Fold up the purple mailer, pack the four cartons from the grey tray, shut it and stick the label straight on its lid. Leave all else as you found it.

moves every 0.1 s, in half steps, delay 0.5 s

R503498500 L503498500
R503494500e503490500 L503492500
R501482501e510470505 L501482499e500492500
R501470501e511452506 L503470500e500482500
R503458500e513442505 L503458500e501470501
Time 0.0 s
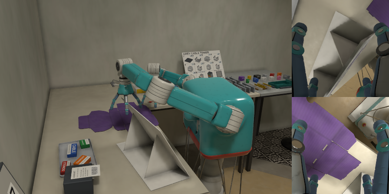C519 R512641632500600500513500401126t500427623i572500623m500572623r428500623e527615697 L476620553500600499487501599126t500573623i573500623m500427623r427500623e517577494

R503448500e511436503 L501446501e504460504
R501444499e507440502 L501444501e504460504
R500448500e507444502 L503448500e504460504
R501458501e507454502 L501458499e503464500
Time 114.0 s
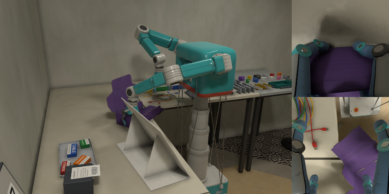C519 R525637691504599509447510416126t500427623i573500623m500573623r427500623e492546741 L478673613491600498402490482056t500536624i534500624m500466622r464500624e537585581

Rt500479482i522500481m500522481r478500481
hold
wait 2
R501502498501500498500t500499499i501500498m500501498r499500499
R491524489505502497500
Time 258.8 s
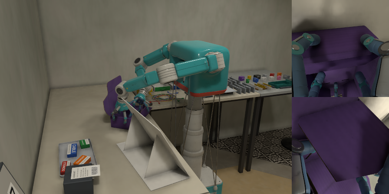C519 R481665656467553422479415451065t500462620i593500610m500540623r410500614e488611765 L464661613491596526408502461087t500550623i550500623m500450623r451500623e528580570

R500512492r507500505 Lt500497501i499500500
R502518494 L502498509t500496501
R502522494r506500505
Rr505500504 Lt500495500
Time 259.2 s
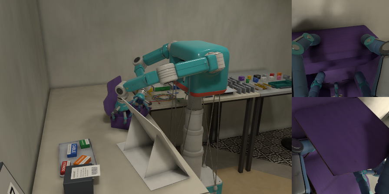C519 R480664654470554421481416450068t500459621i593500610m500540623r408500612e486608764 L464661612491596525408502460088t500551622i550500623m500450623r451500623e528580570

Lt500494500i498500500
R500520494498496499500
Lt500494500
Lt500493500
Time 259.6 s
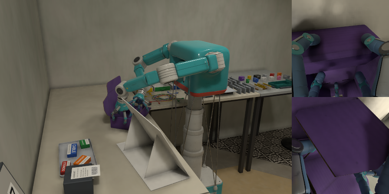C519 R480665654470554421481416450066t500460620i593500610m500540623r408500612e486609763 L464661612491596525408502460088t500552623i550500623m500450623r451500623e528580570

Ri497500503r502500502
R500518494i495500505 Lm500501500
Ri494500506 Lt500493500
Ri493500506 Lt500492500i497500500
Ri492500506r503500502
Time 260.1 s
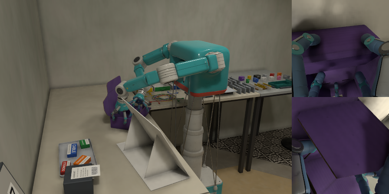C519 R480665654470554421482416449065t500461620i593500610m500540623r406500611e486608763 L464661612491596525408502460088t500551623i550500623m500450623r451500623e528580570

Ri495500503 Li497500501
Lt500492500
hold
Ri502500498r507500506 Lt500491500i497500500
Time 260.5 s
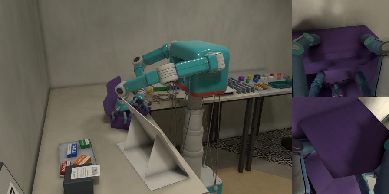C519 R480665654471554421482416449065t500461620i593500612m500540623r405500610e486608763 L464661612491596525408502460088t500551623i550500623m500450623r451500623e528580570

Ri505500496
Ri506500495
Ri505500496 Lt500491500
Ri502500498
